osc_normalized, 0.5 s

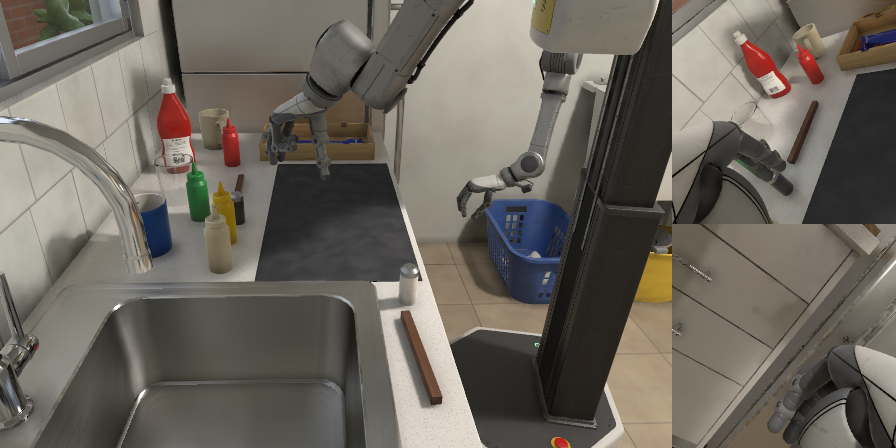R 180 -300 662, 26 0 -97, 97 1 26, 15, tips 16 35 135, 25 66 135, 7 66 135, -11 66 131. L 550 358 1058, 0 0 -100, -88 47 0, 104, tips 9 10 133, 25 -112 135, 7 -112 135, -11 -43 72. Base. Camera 333 1197 1400, 16 -87 -47, -98 -18 0

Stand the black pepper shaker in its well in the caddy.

[-0.002, -0.003, -0.001, 0.000, 0.000, 0.000, 0.71, 0.000, 0.000, 0.000, 0.000, 0.000, 0.000, 0.000, 0.000, 0.000, 0.000, 0.000, 0.000, -0.001, -0.008, 0.004, 0.000, 0.000, 0.000, -1.00, 0.000, 0.000, 0.000, 0.000, 0.000, 0.000, 0.000, 0.000, 0.000, 0.000, 0.000, 0.000, 0.519, -0.221, 0.004]
